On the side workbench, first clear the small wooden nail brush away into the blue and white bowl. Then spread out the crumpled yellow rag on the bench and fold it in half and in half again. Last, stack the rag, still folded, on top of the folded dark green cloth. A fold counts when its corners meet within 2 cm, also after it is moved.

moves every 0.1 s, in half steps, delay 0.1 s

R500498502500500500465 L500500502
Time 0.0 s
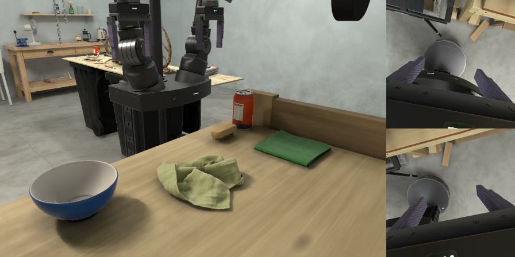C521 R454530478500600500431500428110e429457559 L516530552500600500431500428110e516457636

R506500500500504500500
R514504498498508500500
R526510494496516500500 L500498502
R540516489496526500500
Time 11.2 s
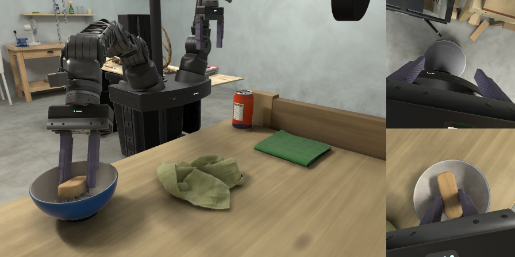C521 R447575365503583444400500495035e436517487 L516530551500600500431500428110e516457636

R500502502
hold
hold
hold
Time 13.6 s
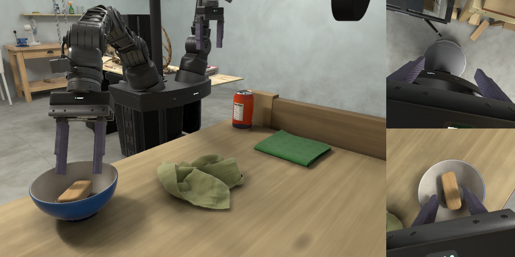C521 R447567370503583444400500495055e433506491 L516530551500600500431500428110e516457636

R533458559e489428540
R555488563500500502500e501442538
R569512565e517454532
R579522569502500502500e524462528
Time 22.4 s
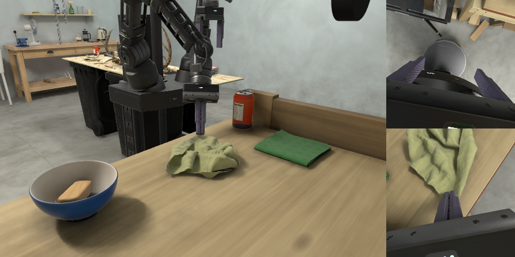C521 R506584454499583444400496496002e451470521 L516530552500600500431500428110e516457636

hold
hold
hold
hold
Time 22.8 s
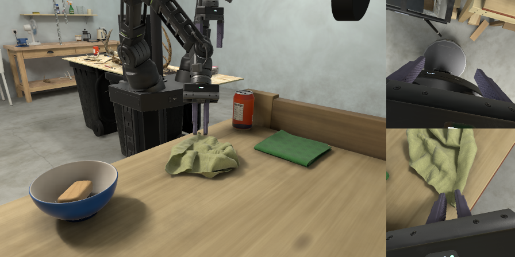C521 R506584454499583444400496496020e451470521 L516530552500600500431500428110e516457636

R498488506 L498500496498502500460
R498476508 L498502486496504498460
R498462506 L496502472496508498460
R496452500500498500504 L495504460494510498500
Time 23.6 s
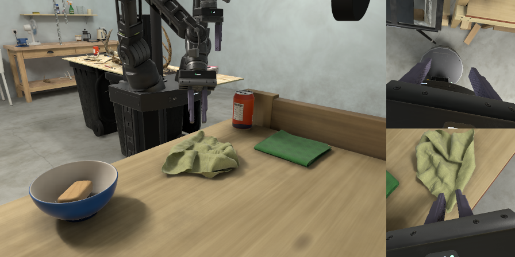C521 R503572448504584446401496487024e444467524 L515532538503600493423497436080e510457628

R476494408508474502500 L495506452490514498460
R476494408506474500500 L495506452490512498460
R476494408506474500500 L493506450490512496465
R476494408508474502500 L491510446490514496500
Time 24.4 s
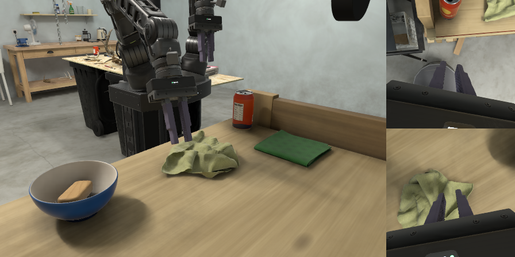C521 R493571406520590462413499451024e439483504 L512539511505598479411495455022e503460611

R483494442502482500500 L488544412488516496500e481530434
R489494464500490500500 L488544412486518496500
R496494484500496500500 L486544414486518496500
R500494498 L486542414486516496500
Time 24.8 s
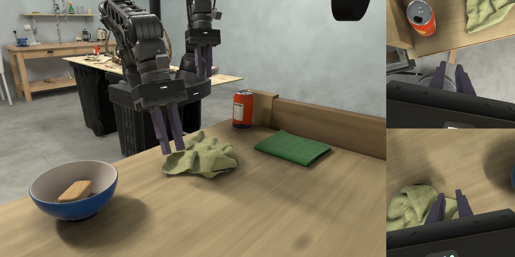C521 R490571395524591467419500441024e440497495 L509549491504595470406494467022e499467597

L486544412488516496500
L486544412488516496500
L488544412486516496500
L488544414488516496500
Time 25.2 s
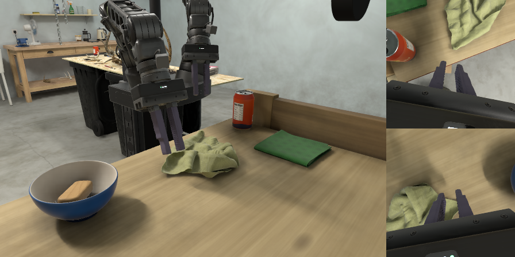C521 R490570394524591467419500441024e441498494 L506559471503592462402495480022e499477582

L493546422490512498500
L499548432492508498500
L501538452
L504526472
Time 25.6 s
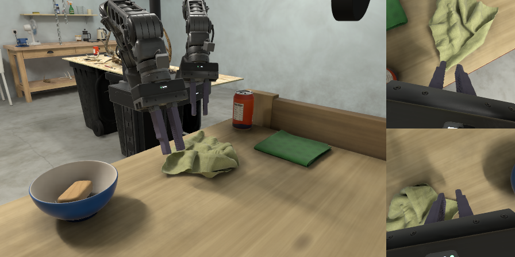C521 R490570394524591467419500441024e441498495 L505570454502590457401496488022e501493569

L502510488
hold
hold
hold
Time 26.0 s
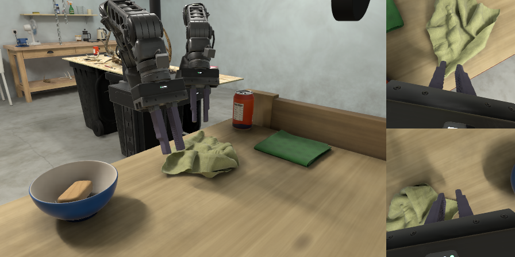C521 R490570394524591467419500441024e441498495 L505573451502590456401496488022e501499565

L500498502
hold
R500498504500498500503 L500498504500502500504
R498500504500496500500 L502500504500508500500
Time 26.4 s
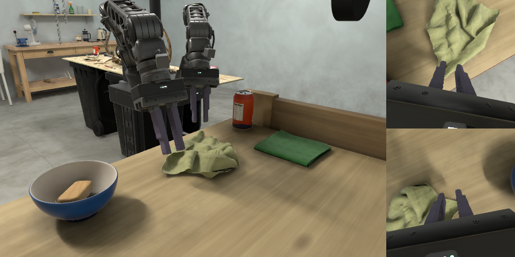C521 R490570394524591467419500441024e441498495 L505573451501590456401496488022e501499565

R494502504500492500500 L502502504500516498500
R492506504502488500500 L502502506502526498500
R490508506502486500503 L502502508504532498500
R490510506502486500500 L504506508504534498500
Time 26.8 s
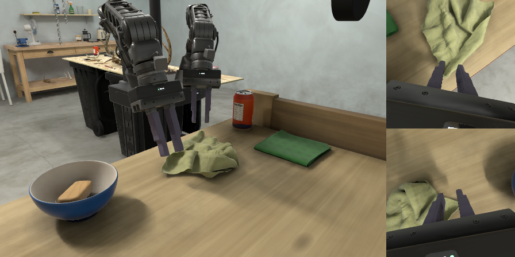C521 R489572395526592470424501436027e440499494 L506574452496590458400497504026e504500565

R490510506504484500500 L502506508502536496500
R488510506504484500500 L504506508502536496500
R490510506502484498500 L504504508504534498500
R492508506502484498500 L504506508504532498500
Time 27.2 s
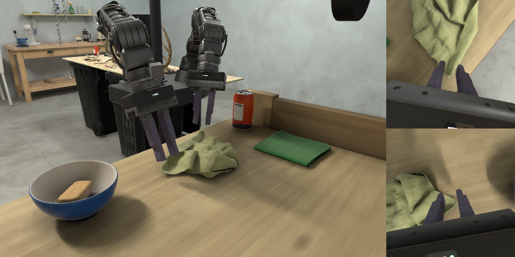C521 R486574395530592476432503427027e438503492 L506575452488592462405500530026e510503563

R490506504502488500500 L502504508502528498500
R494504506502492500500 L500502506502520498500
L502500506502510500500
R498500504500498500500 L500500506500504500500
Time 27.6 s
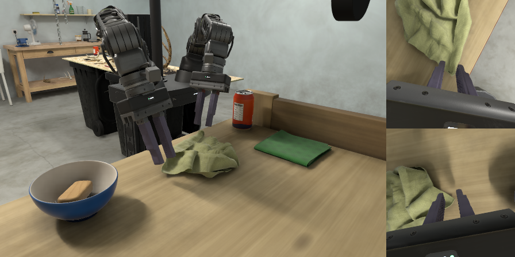C521 R485576396532593480438504421027e437506491 L507576453482593467412500548026e513511561

hold
hold
R500496504
hold
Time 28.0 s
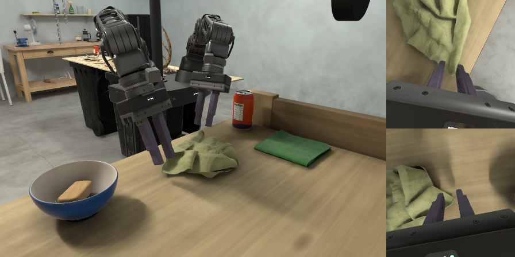C521 R485576396532593480439504421027e437507490 L507576453482593467413500548026e513512560

hold
L498498508
R500496504
L498496506
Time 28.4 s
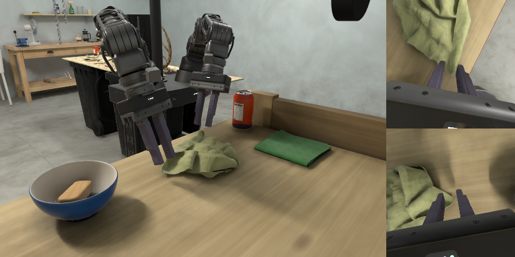C521 R485576396532593480439504421027e437507490 L507577453482593467412500548026e513511561

hold
R500498504
L500498506500500500504
R498506506 L500506510502500500500
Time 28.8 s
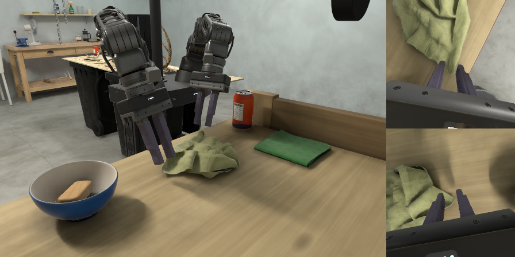C521 R485576396532593480439504421027e437507490 L507576454482593467412500548026e513511561

R498516508 L500514514504500498500
R498524508 L500520514
R498526506 L498522512502500498500
R498526506 L500522508
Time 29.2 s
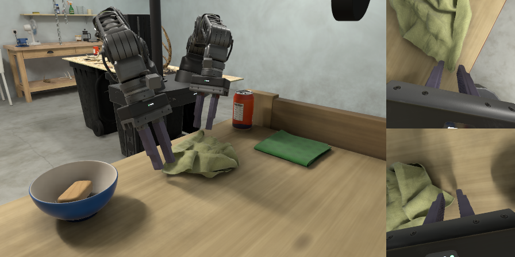C521 R485580396532593480439504421027e436507490 L507580455483594469412500548030e513510561

R500522504 L500522506
R500518504 L500516504
R500512504 L500510504
R498504504
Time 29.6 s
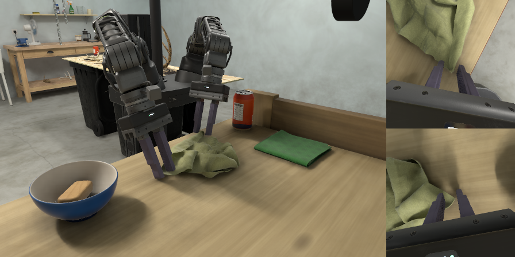C521 R485585397532593480439504421027e436508490 L507585456483594470412500548030e513511561

L500500504
hold
hold
R500502504500500502491 L498498504500500500491
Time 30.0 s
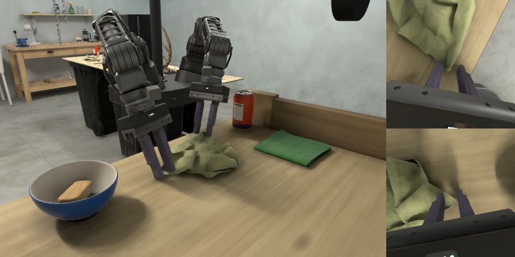C521 R485585397532592480439504421027e436508490 L507585456483594470412500548030e513511561

hold
L500498504
hold
hold
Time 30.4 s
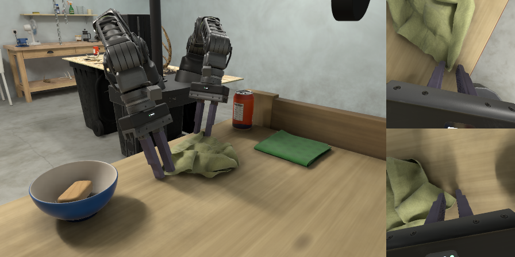C521 R485585397532593480439504421019e436508490 L507585456483594470412500548022e513511561

R498502502500500500500
R498502504500500500491 L500498504500500500491
R498502504500500500491 L498496504
R498504502500500500495 L498494504500500500494
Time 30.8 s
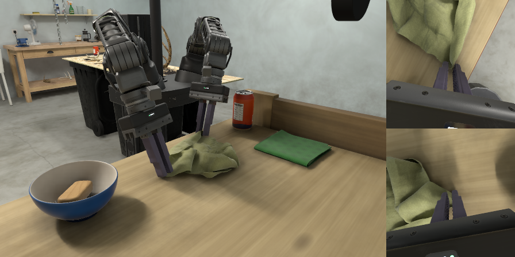C521 R485585397532593480439504421008e436508490 L507585456483594470412500548012e513511561

L498492504500500500494
L496492504
L496492504500500500495
hold
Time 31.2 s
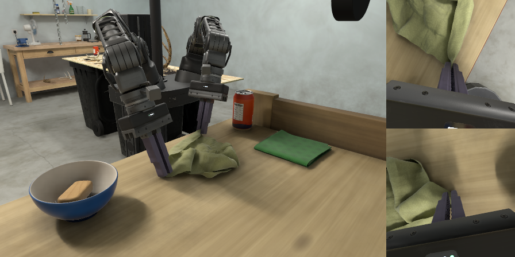C521 R485585397532592480439504421002e436508490 L506584456483594470412500548002e513511561

R498504504
hold
hold
hold
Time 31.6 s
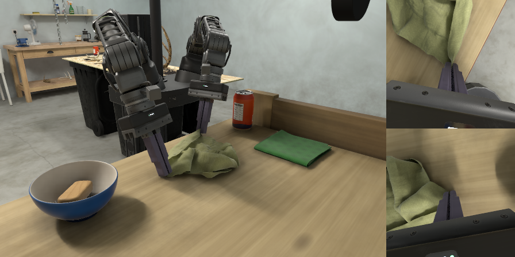C521 R485585397532592480439504421002e436508490 L506584456483594470412500548002e512511561

hold
R500492506 L500488504
R500478510 L500476504
R502456512 L500460504
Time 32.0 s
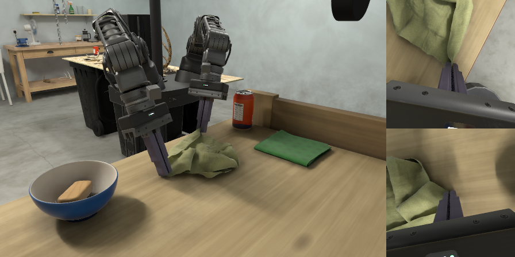C521 R485585397532593480439504421002e436508490 L506582456483594470412500548002e513510561

R504444516 L500450506
R504450514 L500458506
R502466512e496494500 L500472504
R502484508 L500486504
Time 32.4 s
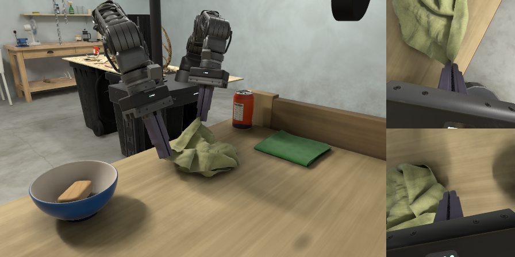C521 R485575399532593480439504421002e435502492 L506573456483594470412500548002e512509561

R500494504
hold
hold
hold
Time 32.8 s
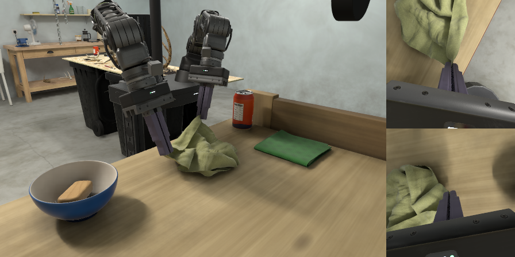C521 R485574400532593480439504421002e434501493 L506572456483594470412500548002e512509561

hold
R504490500498502500500 L504492500496498500500
R508482494496504498500 L512484494490496500500
R514468488490506494500 L522472484484492502500
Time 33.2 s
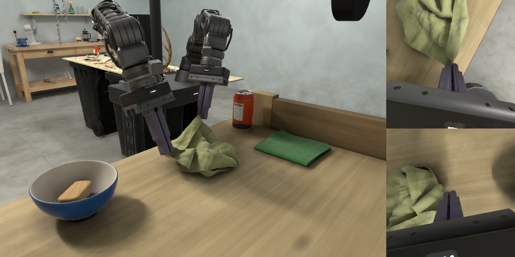C521 R486573399532592479438504422002e434501493 L507571455484593468412501547002e512508562

R522458482488510492500 L528460476478488504500
R528448476486514490500 L535450467474484504500
R532442471482514488500 L541444461470482505500
R529440469480514488500 L543442459468482505500e508466520
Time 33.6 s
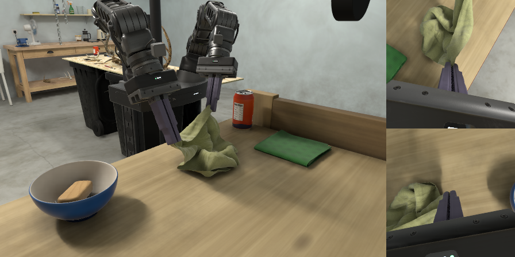C521 R491563394536587467432501427002e435498494 L514563448485586451408505538002e516500566

R530440471482516488500 L543440459468482505500e506474518
R531438469482516486500 L543440461468482503500
R531438469482514486500 L545440461468480505500
R529438469482514488500 L545438461466480505500
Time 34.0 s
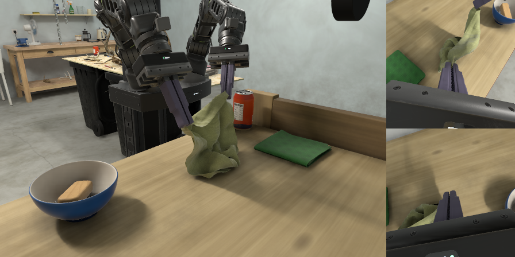C521 R498550386539578452424498435002e437494497 L523550439491571431403509523002e518493570

R529438467482516488500 L545442461466482505500
R531438467480516488500 L545440461468482505500
R529440467480514488500 L545442461468482505500
R529440467482514488500 L545442461468482505500
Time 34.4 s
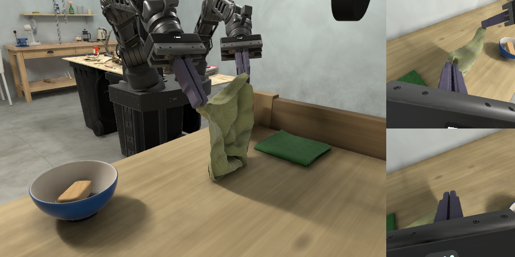C521 R505537378539567437417497445002e441492498 L534537429499552415401509507002e521492571

R529440467482516488500 L545440461468480505500
R529438467482516488500 L545440463468480505500
R527440468482514488500 L543442465468482505500
R526446472482514488500 L541448469470484503500
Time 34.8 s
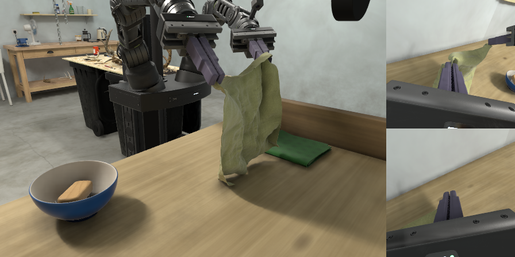C521 R511524370537554425411498455002e448493498 L544524420511531405401505490002e521496569

R522456478486512490500 L536456475474486502500
R516464486490508494500 L524468484482488502500
R508476492492506496500 L514478492488492502500
R502488498 L504486498
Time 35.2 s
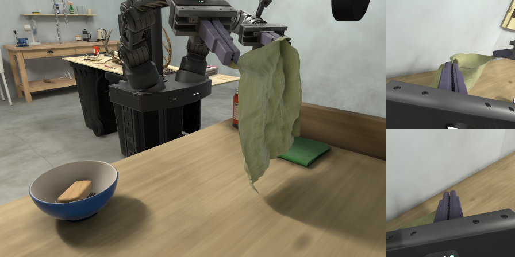C521 R516516365534545417407500462002e456497497 L551516414519516403402501481002e520505564

hold
L500498506
hold
hold
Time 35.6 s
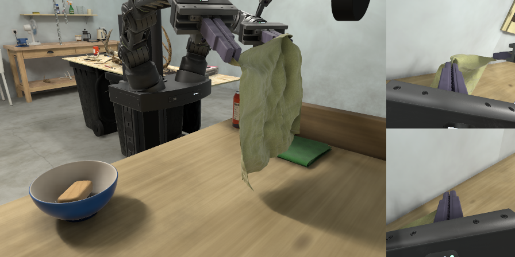C521 R516515365533544416407500463002e457498497 L551515413520514403402500480002e519507563

hold
L500498508
R498498504
hold
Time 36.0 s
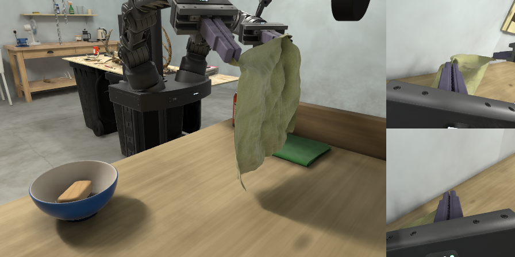C521 R516515364533544416407500463002e457498497 L551515414520514403402500480002e519507563

hold
R498498506
hold
hold
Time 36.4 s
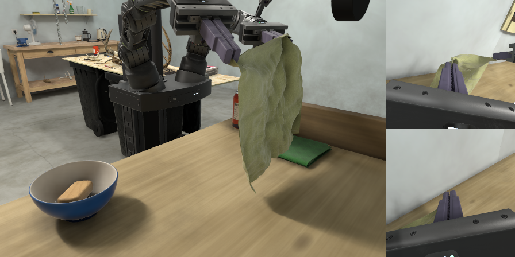C521 R516515365533544417407500463002e457498497 L551515414520514403402500480002e519507563

hold
hold
hold
hold
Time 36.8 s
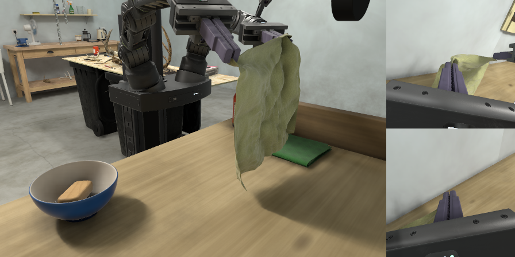C521 R516515365533544416407500463002e456497497 L551515414520514403402500480002e519507563

hold
hold
hold
hold
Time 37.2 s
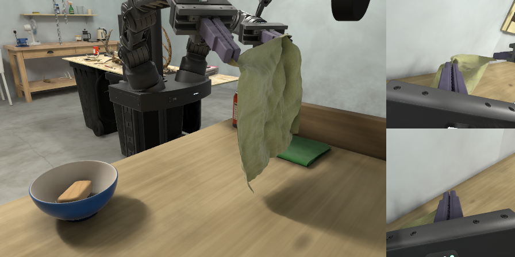C521 R516515365533544416407500463002e456497497 L551515414520514403402500480002e519507563

hold
hold
hold
hold
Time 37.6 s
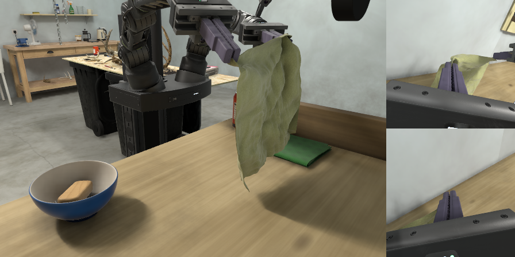C521 R516515365533544416407500463002e456497497 L551515414520514403402500480002e519507563

hold
R490510512502502500500 L494510514504502500500
R478524522506504502500 L484524522508504498500
R463540535512508502500 L469542535516508498500
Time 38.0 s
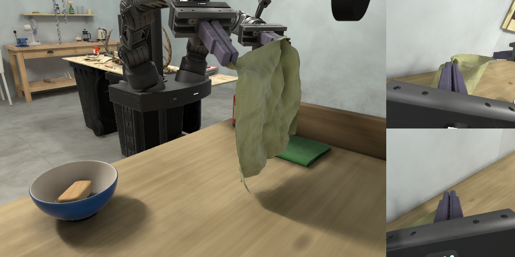C521 R514517366532545417407500464002e455496498 L550517415519516403402501481002e520505564

R449558545516510502500 L455558547524512498500
R439570553520512504500 L447568553528514498500
R437574555522514504500 L447574553530516499500
R439574553522514504500 L449576549532516499500
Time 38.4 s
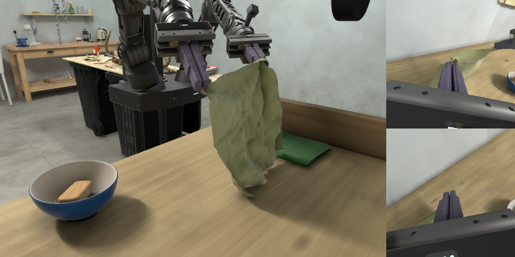C521 R503531375525556421404503472002e449485504 L540531424511533406401505490002e521493570

R441574551522512504500 L453574547532516497500
R441572549522512504500 L455572545532516497500
R443572549522514504500 L457572543532516497500
R445572549522514504500 L457574541532516497500
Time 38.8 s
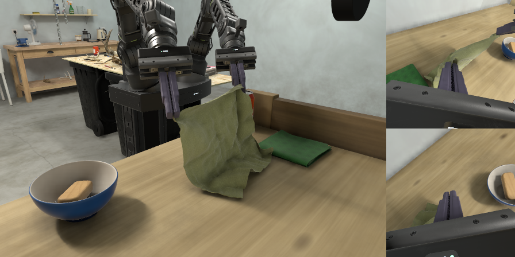C521 R489548385516569429402504482002e444479508 L530548434501554416400507504002e520489573

R445570547522514504500 L459574541532516497500
R445570547522514504500e484504494 L459570541530516497500
R445570547522514504500 L459568543530516497500
R447562545522514504500 L459562543530514497500
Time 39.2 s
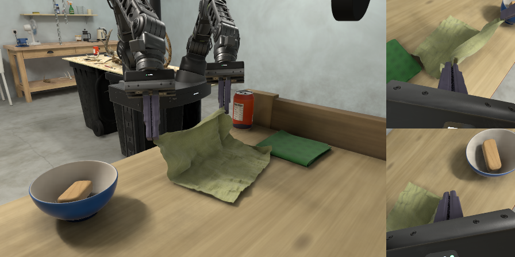C521 R477564395507580440400504493002e441478509 L520564442493573432402507518002e518491571

R451554543520512504500 L461554541528514498500
R455546541518512502500 L461548541526514498500
R459540537518512502500 L459542539526514498500
R461536535518510504500 L461536537524512498500
